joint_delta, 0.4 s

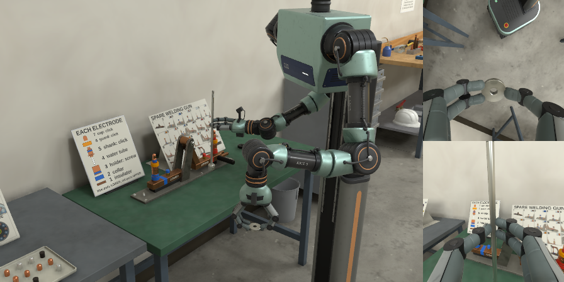R joints -48 -7 113 -122 -43 -144, 305 -361 320, 76 -65 -4, -65 -76 0, 4, tips 0 -11 145, 12 10 146, -12 10 146. L joints 0 21 105 21 -103 -26, 411 334 236, 0 0 -100, -86 51 0, 28, tips 0 25 130, 12 -21 130, -12 -20 130. Torso joints 935. Base. Camera 868 1357 940, -28 -89 -36, -95 31 -1

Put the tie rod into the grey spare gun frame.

R499501501501500500496t500520490i500485493m500483492 L500499501498499500485t500485493i500514492m500513493 B495503515
